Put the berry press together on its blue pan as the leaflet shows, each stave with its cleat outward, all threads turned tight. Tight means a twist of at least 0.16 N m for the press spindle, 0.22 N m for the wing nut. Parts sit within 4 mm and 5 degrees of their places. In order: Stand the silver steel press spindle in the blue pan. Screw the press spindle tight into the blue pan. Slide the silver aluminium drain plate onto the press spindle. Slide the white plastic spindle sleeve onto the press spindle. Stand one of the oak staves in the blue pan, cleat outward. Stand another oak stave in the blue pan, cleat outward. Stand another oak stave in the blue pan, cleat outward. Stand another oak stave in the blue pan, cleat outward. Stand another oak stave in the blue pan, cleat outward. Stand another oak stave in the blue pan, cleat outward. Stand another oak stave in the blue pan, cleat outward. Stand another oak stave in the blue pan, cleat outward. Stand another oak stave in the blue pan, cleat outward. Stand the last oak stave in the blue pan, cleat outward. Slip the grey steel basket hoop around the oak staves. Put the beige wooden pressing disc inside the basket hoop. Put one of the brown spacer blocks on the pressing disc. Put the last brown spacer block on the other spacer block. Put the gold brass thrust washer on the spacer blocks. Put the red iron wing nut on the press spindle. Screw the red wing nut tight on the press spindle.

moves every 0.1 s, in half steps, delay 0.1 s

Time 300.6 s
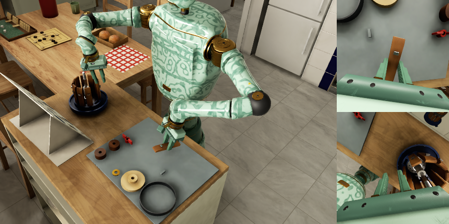C542 R428714541520598498402520497027e403670615 L505743470476597496453492588026e588672461

R552496409497510473500 L441470524492530526500
R550496410497510473500e524522421 L442470522494528527500
R551494407499510472500e530524421 L442468522494528527500
R553494407498508470500 L441468524492530527500
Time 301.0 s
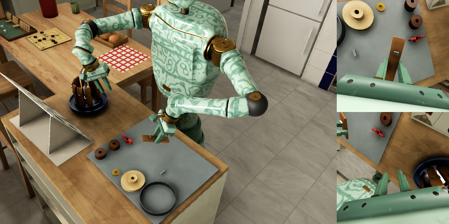C542 R438712522539592496408539503027e407672598 L492737474458591498474491596026e585672460

R551494407497508473503 L441470524492528526500
R549494408497510473500 L441468524492528526500e482500495
R549494408497510473500 L443468523492530526500e481500496
R549494413497510473500 L444468523492528526500e481502496
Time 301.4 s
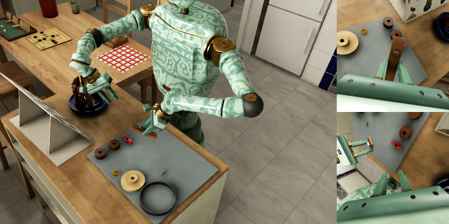C542 R449711503556582493418557508030e415675581 L480730479443582503497494600026e581673459

R545494419496508476500 L447470524494526525500
R535496436496508482500 L458476519496522519500
R524496455499506487500 L471482513498516514500
R512498477499504494500 L485490507
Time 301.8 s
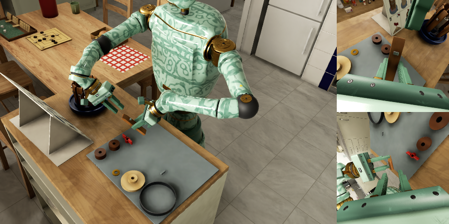C542 R457710489568573489428569511030e427676567 L471726483433573510514499599026e576674458

L495496504499502503500
L501498502
hold
hold
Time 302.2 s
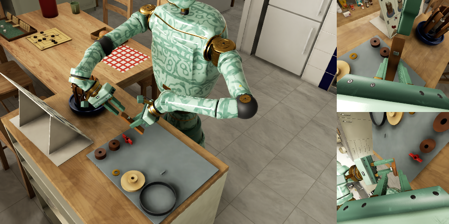C542 R458710486570571488430571512030e430676564 L469724484431571512517500599026e576674458

hold
R507514497499498498495
R516530493
R525534493501498497500e523526488
R526530495e520526491
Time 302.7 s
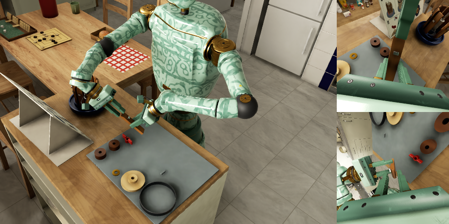C542 R460713485570570489431571511025e431678563 L469724484431571512517500599026e576674458

R517518499
R506506499
hold
R500498500500500500475
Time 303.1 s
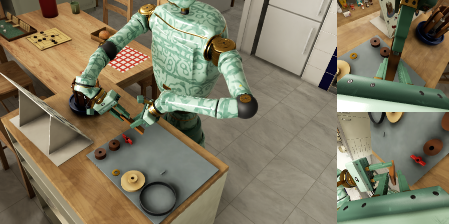C542 R463717484571570489431572511025e434681562 L469724484431571512517500599026e576674458

hold
hold
hold
L500500500500500500513
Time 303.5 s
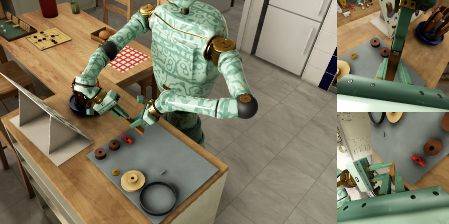C542 R463717484571570489431572511011e434681562 L469724484431571512517500599026e576674458

R501500502
hold
hold
R497500503 L503496501
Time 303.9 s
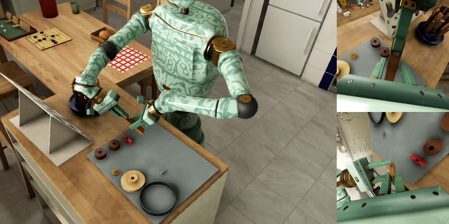C542 R463717484571570489431572511011e434681562 L469725484431571512517500599039e576674458

R485508511501500502500 L513486499
R470516522503504507500 L527476497499500498500
R456512548505508517500 L544476491498500490500
R447504574510512526500 L556482484497500479500
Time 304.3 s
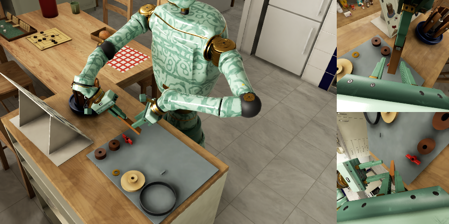C542 R459719487568572489429569514011e432682564 L472721483431572512517500599039e579672459

R442498591512516532500 L564488480496500471500
R441496594513516534500 L567494479493500466500
R442496591513516534500 L569496478493502464500
R440494592515516533500 L570496475495502463500
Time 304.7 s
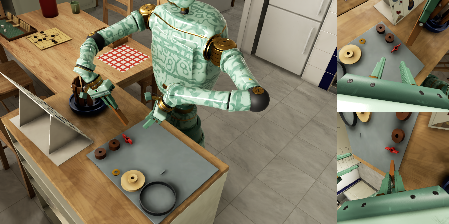C542 R447719505548587488417549527011e416681581 L486719478447585508517500599039e585667460

R440494592514516531500 L568496476495500463500
R439494595515516533500 L568496476495500463500
R439494595515516533500 L571494477495500463500
R441492594515516533500 L571494477493500464500
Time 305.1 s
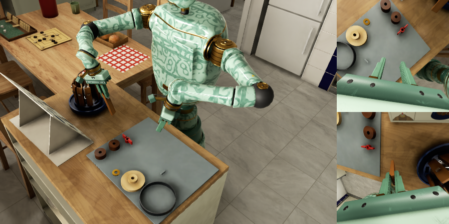C542 R434718524525597491412526541011e407674598 L500718473470595505517500599039e588662460

R440492592513516534500 L568494476493500464500
R442496587511514530500 L563494479493500466500e500476500
R450506564509510520500 L549494483496500471500
R462516539 L534494487496500482500
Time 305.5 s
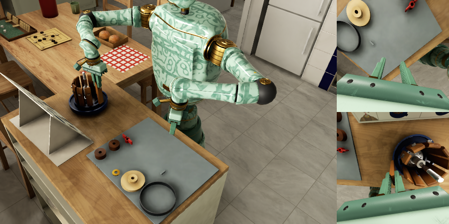C542 R422718542502600497414503551011e403667613 L513717469493600501517500599039e589658461

R477514517 L518498492498500490500
R492504506501500502500
hold
hold
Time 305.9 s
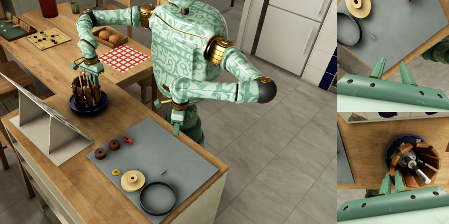C542 R418720546500600499415501552011e403667617 L516717467499600500517500598039e589657461

R500500500
R498502501
R495506502
R495510504
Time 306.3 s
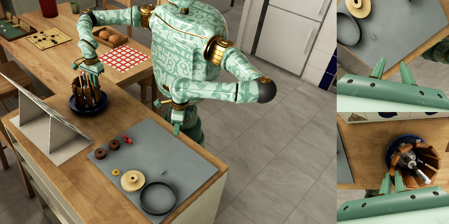C542 R418720546500600499415501552011e403668617 L516717467499600500517500598039e589657461

R499512503
R500510500
R502510499
R502510499
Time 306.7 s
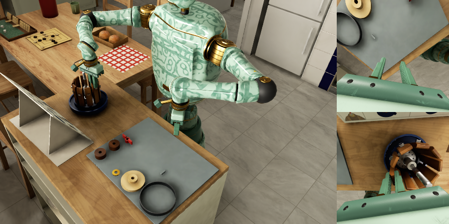C542 R417723546500600499415501552011e403669618 L516717468499600500517500598039e589657461

R501512502
R501512502
R501512502
R500510500
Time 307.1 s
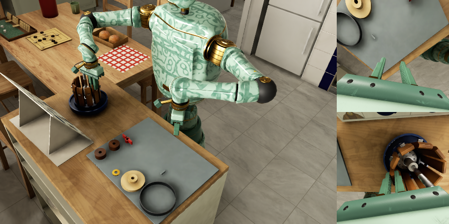C542 R417726546500600499415501552011e403670618 L516717468499600500517500598039e589657461

R500510500
R500508500
hold
hold
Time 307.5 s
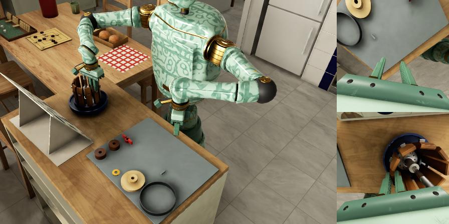C542 R417727546500600499415501552011e403672618 L516717468499600500517500598039e589657461

R501502502500500500513
hold
hold
hold
R502492499
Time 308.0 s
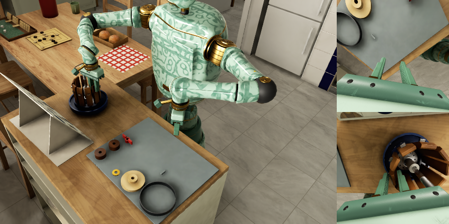C542 R417728546500600499415501552024e403672618 L516717467499600500517500598039e589657461

R502480499
R500464500
R500454500
R501452502
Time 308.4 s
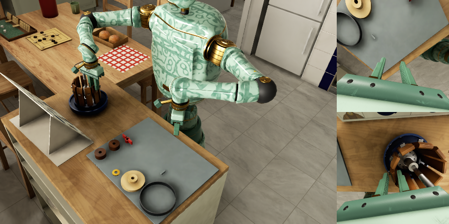C542 R417724546500600499415501552024e403670618 L516717467499600500517500598039e589657461

R503460501
R500470500
hold
R500496500
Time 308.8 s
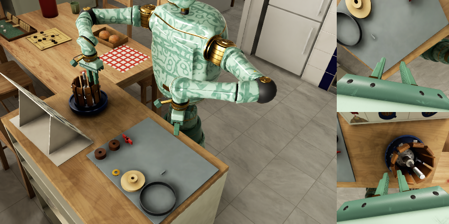C542 R418716546500600499415501552024e403665618 L516717467499600500517500598039e589657461

hold
hold
B500501501
B500506504
B500514508
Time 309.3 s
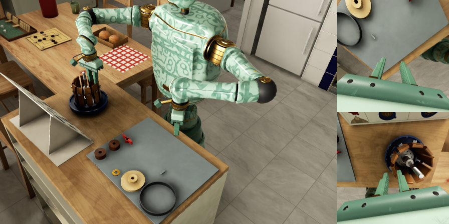C542 R418715546500600499415501552024e403664617 L517717467499600500517500599039e589657461

B499523513
B498530519
L505500498 B498536523
B498542526
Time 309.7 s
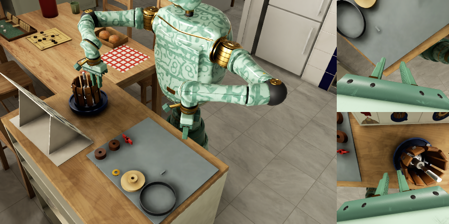C542 R425715536500600499413501549024e408664607 L527717461499600500514500599039e600657457

B498548529
B497553532
B497555534
B497558536
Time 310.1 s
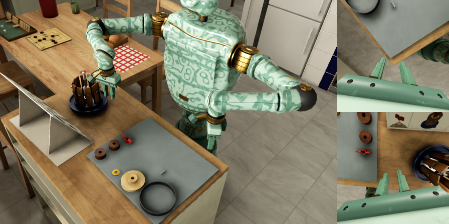C542 R444715514500600499409501541024e421664584 L552717448499600500505500600039e625657450

B497558536
B497559536
B497556535
B497554534
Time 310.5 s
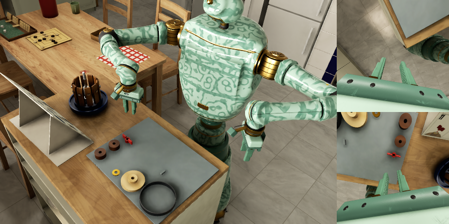C542 R467715492500600499406501533024e440664556 L580717436499600500496500600039e656657445

B497549530
B497544527
B498538523
B499531519
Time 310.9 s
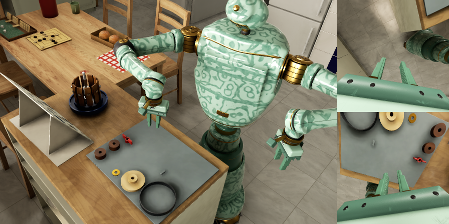C542 R496715470500600499403500523024e459664534 L614717426499600500486500599039e685657442

B499525515
B499517511
B500508505
hold
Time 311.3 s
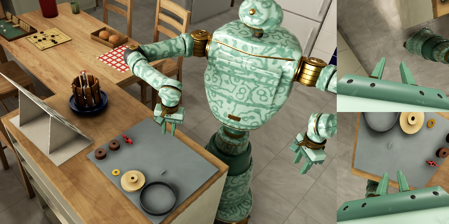C542 R508715462500600500402500519024e470664523 L628717423499600500482500598039e699657442

hold
hold
hold
hold
